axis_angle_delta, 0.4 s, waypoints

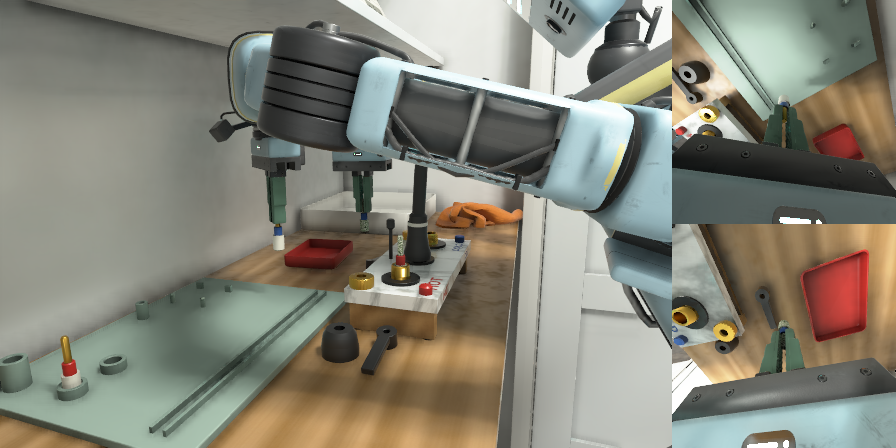R 550 -146 121, -1 0 -100, 100 6 -1, 7. L 588 110 149, 0 2 -100, 77 -64 -1, 7. Base. Camera 179 714 287, 44 -87 -21, -89 -44 -3

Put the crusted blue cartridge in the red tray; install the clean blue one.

right position: 6.6 -2.0 -1.9; rotation: 0.01 -0.99 -0.14 0.3; gripper: 0.0
left position: -5.7 -13.0 0.7; rotation: -0.02 -0.01 1.00 17.8; gripper: 0.0
base: 0.0 0.0 0.0
